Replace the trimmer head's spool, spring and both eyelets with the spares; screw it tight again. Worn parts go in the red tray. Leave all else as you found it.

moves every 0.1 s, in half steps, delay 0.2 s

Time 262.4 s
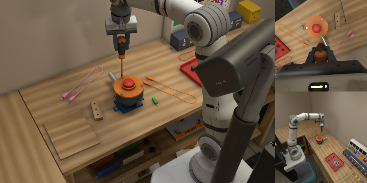C545 R492702506500600500412500452031e552626438

R498498499501382498500
R501500498501382498500
R501500498500380500500
R500500500500380500500
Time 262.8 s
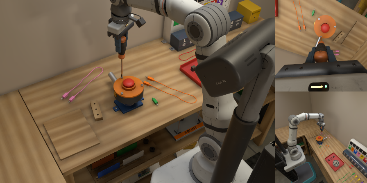C545 R492702506500600500470500405031e553626438

R500498500501382498500
R501498498501382498500
R501498498500382500500
R501500498500382500500
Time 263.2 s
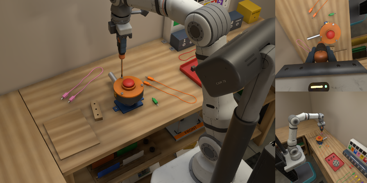C545 R492701506500600500554500416031e553626438

R500502500501386498500
R500504500501396498500
R500508500500434500500
R502512501500482500500
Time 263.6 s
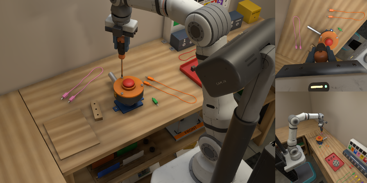C545 R492702506500600500598500482031e553626438

R500508500500540500500
R500508500500586500500
R500508500500610500500
R500508500499618502500
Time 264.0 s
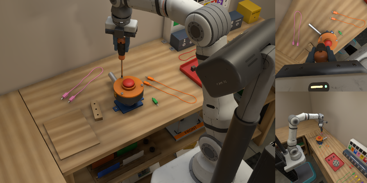C545 R492703506500600501593500463031e553626438

R500508500499620502500
R499508502497622501500
R499508502497622501500
R499508502499620502500
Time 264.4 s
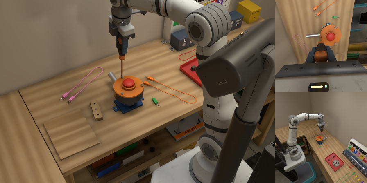C545 R492703506500600500533500406031e552626438

R500508500500620500500
R498508499500622500500
R499508502499622502500
R499508502499620502500
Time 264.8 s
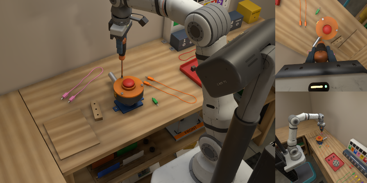C545 R492703506500600500449501414031e552626438

R499508502499620502500
R500508500500622500500
R500508500502622501500
R500508500501620503500
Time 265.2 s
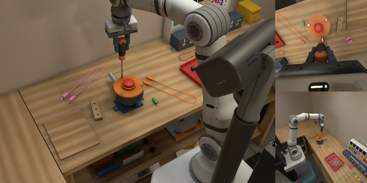C545 R492703506501600500401501483031e552626438

R501508503499620502500
R499508502499622502500
R499508502500622500500
R500508500502620501500
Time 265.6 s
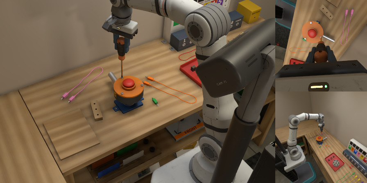C545 R493703506500600499424500565031e552626438

R500508500502616501500
R500508500500606500500
R499508502500568500500
R501508503500528500500
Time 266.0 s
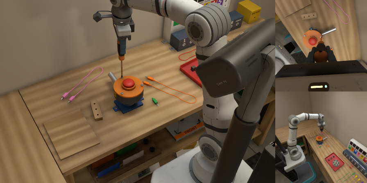C545 R493703506500600500495500600031e553626438

hold
hold
R500502500
R498496499501494498500
